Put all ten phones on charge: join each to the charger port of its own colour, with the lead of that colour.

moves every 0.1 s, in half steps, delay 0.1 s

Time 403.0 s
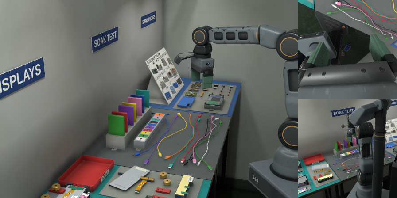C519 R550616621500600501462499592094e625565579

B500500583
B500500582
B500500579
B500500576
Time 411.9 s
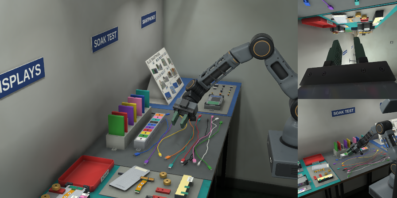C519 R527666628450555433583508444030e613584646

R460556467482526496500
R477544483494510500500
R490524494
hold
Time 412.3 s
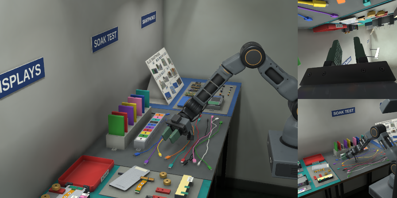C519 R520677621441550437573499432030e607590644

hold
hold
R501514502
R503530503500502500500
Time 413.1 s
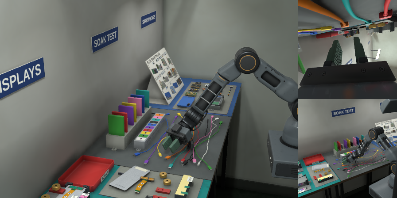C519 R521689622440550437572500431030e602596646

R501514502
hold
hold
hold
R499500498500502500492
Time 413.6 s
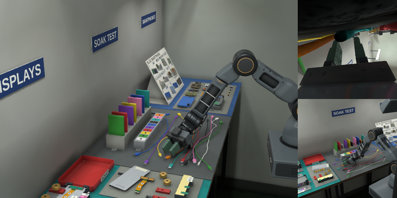C519 R521691622440550437572500431030e601597646

R501504498
R503508495
R503510495
R501510498
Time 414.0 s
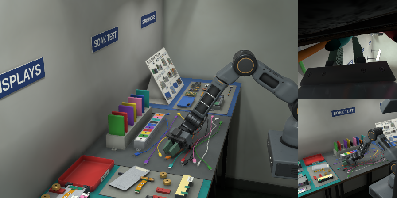C519 R522692621440550438572500430022e600598645

R502512499
R500512500
R500512500
R500500500
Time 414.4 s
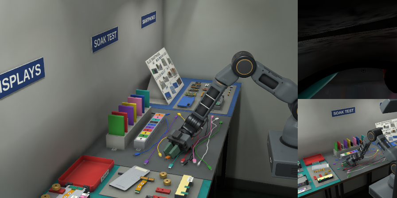C519 R522694621440550438572500430022e600599645

hold
hold
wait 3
R500500500500500500478
hold
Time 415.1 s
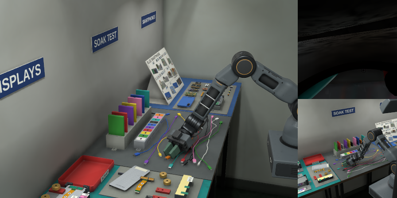C519 R522694621440550438572500430022e600599645

R500502500
hold
hold
hold
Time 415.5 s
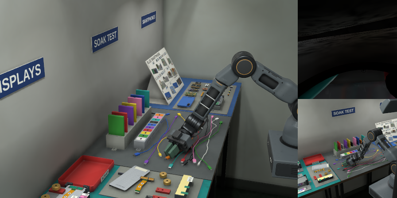C519 R522694621440550438572500430013e600599645

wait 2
R500488506509494502500
R501472512518486504500
R501460527527476507500
R501458543537466509500
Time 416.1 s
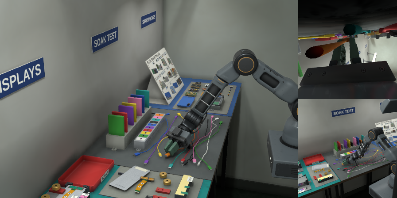C519 R522689624444555438578510439013e603595646

R500462560544462509500
R500466570546462510500
R500470579546462510500
R501474582546460510500
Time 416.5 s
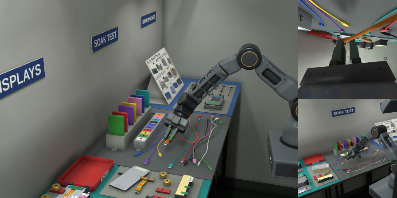C519 R521681639456571445590533471013e607591651

R501478589546460510500
R500482593546460510500
R499484596546462508500
R499486598546462508500
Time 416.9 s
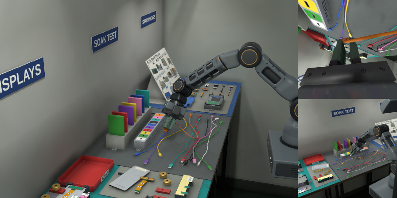C519 R521677659464584460589544512013e608591655

R500488599544462511500
R498490602544460511500
R498492602546462510500
R498496602546462510500
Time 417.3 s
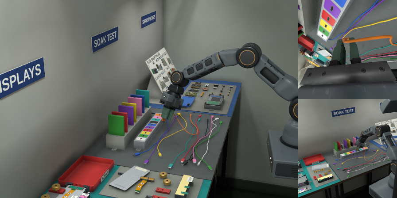C519 R520674681466592480576540552013e608593661

R498498602545462513500
R496502600544462511500
R495506599546462510500
R496508594544462511500
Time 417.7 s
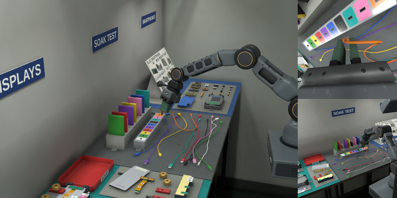C519 R519674704461592500552522582013e608597666

R496514584542462511500
R496520571538466511500
R496526549525480508500
R498528530511492503500
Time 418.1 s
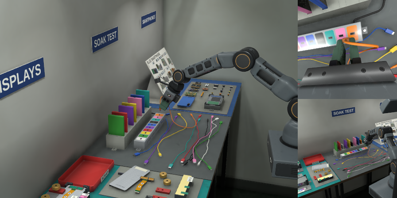C519 R518678719453587514530501595013e608601671

R499518511
R499506502
hold
hold
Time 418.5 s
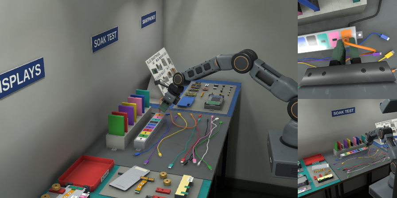C519 R518681721452587515529500596013e607602672

hold
R499504498
R499510498
R499510498
R499508498
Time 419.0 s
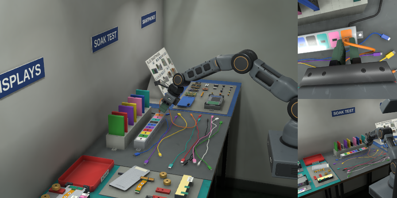C519 R518682721452587515529500596013e607603672

R500508500
R500510500
R500510500
R502512499
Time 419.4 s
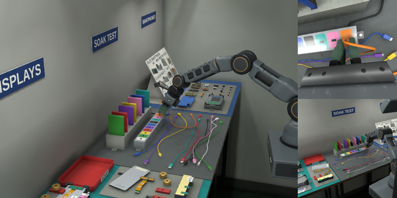C519 R518684721452587515529500596013e607604673

R502514499499500498500
R502516499
R502522499499500496500
R502522499
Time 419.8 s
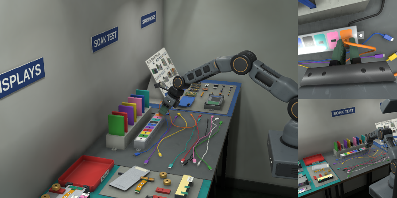C519 R518685721452586515529500596013e606604673

hold
hold
hold
R500506500
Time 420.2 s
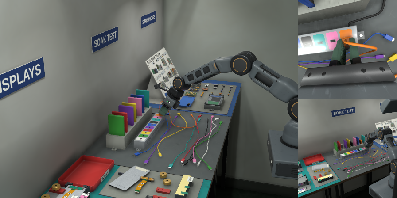C519 R518686720452586515529500596013e606605673

R500500500499500498510
R500498500500500500507
hold
hold
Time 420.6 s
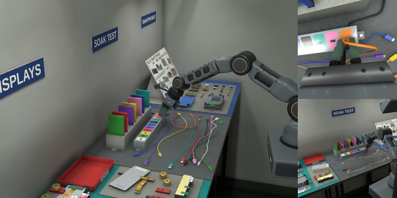C519 R518686720452587515529500596013e606605673

hold
hold
hold
hold
hold
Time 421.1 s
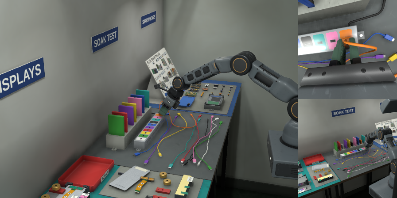C519 R518685721452587515529500596019e606605673

hold
R503498497
R512480493
R525458485495504497500
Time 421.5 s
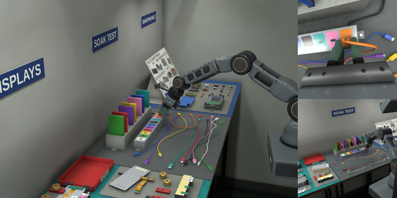C519 R519684720452587515529500596020e607602672

R542436464485512490500
R554426440472518481500
R556432415464524474500
R552448401461528471510
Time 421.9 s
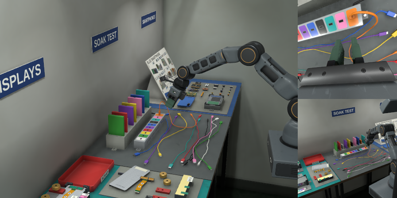C519 R529669708465593504542512590020e615590666

R545466391461528471500
R539478382459528470500
R534490379459530470500
R531500378457530470500
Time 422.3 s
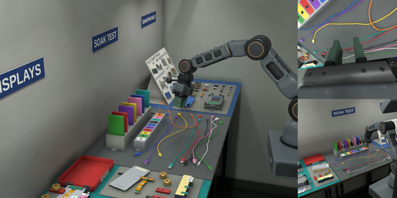C519 R539664683484597482564524573030e618583658

R527508377457530470500
R521516376457528470500
R517524379457528470500
R517528379457530470500
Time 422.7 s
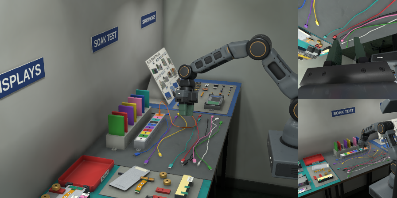C519 R544667657498589455584526548030e616583654

R514534380457530470500
R510540383457530470500
R508548390457530470500
R508552397457530470500
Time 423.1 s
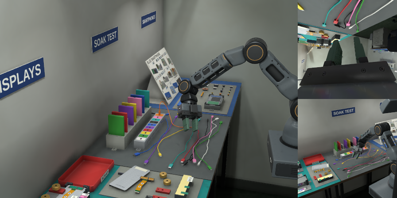C519 R547676632503571429597516520030e610587650

R504556408459528472500
R503558425464526474500
R501554450477518483500
R500542471490508494500
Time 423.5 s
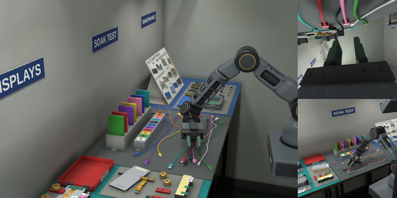C519 R549688616500551414600500501030e602596648

R499524488
R499508498498500501500
hold
hold
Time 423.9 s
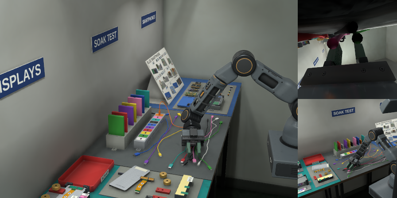C519 R549690614500550413600500500030e601598648

R501506498500502500490
R505512497
R503514497
R502512499
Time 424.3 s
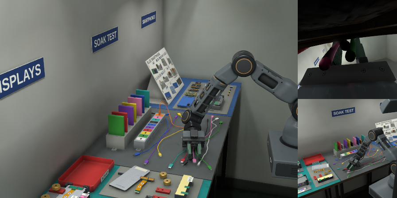C519 R549693614499550413600500499029e600599648

R500510500
R500508500
hold
hold
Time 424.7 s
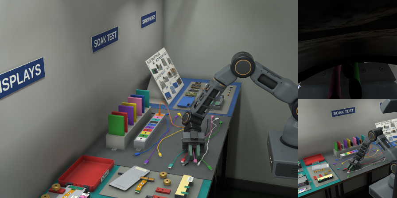C519 R549694614499550413600501499020e599600648

R500504500502500499480
hold
hold
hold
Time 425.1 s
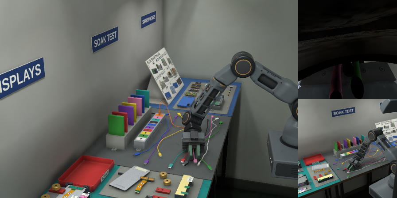C519 R549693614499550413600501499017e600600648

hold
hold
hold
hold
